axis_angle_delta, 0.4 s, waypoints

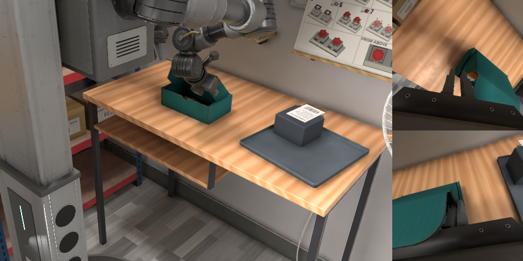R 529 -74 913, 74 2 -67, 0 -100 -3, 2. L 499 160 982, 36 0 -93, 40 -90 16, 14. Base. Camera -614 -887 1584, 68 52 -51, 63 -77 5

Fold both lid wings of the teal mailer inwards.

right position: 0.0 -0.1 -0.2; rotation: -0.26 0.96 -0.04 0.9; gripper: 0.0
left position: 0.6 -3.9 4.8; rotation: -0.23 0.38 0.90 34.4; gripper: 7.9
base: 0.0 0.0 0.0
